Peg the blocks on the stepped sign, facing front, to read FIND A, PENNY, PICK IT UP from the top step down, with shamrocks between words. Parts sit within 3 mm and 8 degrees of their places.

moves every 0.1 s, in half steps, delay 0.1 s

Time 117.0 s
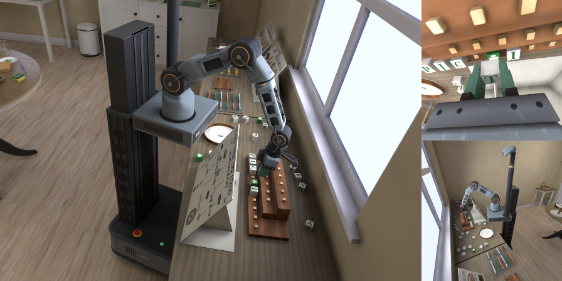C536 R571712488483598502492500400027e536594510

R467536401
R477538433
R488534466
R495520489
R497508497
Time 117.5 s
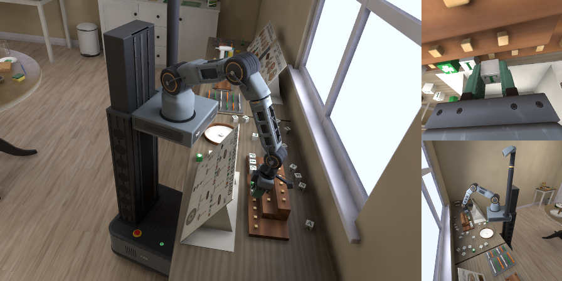C536 R563720466482598502492500400027e534603497

hold
hold
R500514502
R500528500
R502530500
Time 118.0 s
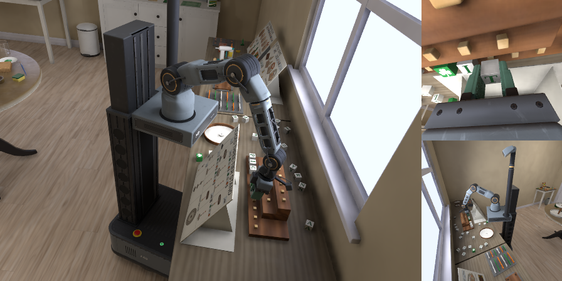C536 R563723466482598502492500400027e534605496

R500524500
R498520500
R500518500
R500512500
hold
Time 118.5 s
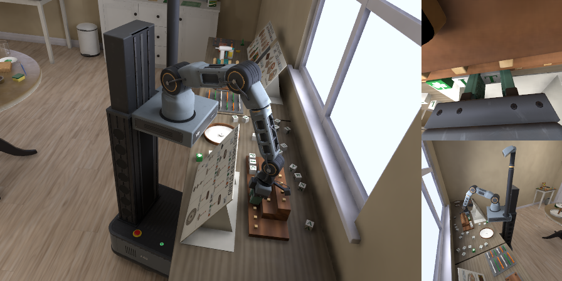C536 R563729465482598502492500400027e536610495

hold
R500502500500500500510
R500502500500500500506
hold
hold
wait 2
